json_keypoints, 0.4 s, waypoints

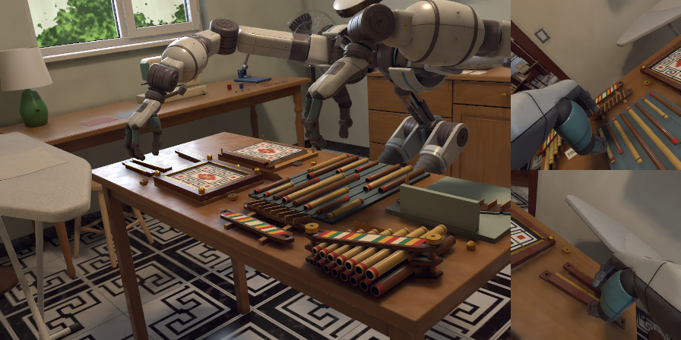R 995 -181 853, 0 0 -100, 98 19 0, 35, tips 21 31 153, 30 86 154, 6 85 154. L 817 507 977, 0 0 -100, -100 -1 0, 58, tips 22 -19 153, 30 -97 155, 6 -97 155. Base. Camera 1543 1336 1265, -50 -81 -31, -82 56 -10
{"right": {"points": [994.7, -180.6, 973.3, 968.3, -185.9, 853.2, 1022.0, -175.8, 853.4], "thumb": [21.1, 30.6, 153.1], "index": [30.0, 85.8, 154.4], "middle": [5.7, 85.5, 154.2]}, "left": {"points": [816.0, 506.7, 1097.2, 777.6, 506.3, 977.0, 855.5, 506.8, 977.4], "thumb": [21.6, -18.6, 153.5], "index": [29.9, -97.1, 154.8], "middle": [6.2, -96.7, 154.7]}, "base": [0.0, 0.0, 0.000]}

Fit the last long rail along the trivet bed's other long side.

{"right": {"points": [987.8, -172.3, 966.4, 961.3, -176.4, 846.3, 1015.3, -168.4, 846.5], "thumb": [21.4, 30.6, 153.1], "middle": [5.7, 85.3, 154.2]}, "left": {"points": [816.0, 506.8, 1097.1, 777.7, 506.4, 976.9, 855.4, 506.9, 977.3], "thumb": [21.5, -18.9, 153.4], "index": [30.0, -96.9, 154.8], "middle": [6.2, -96.6, 154.8]}, "base": [0.1, 0.0, 0.000]}
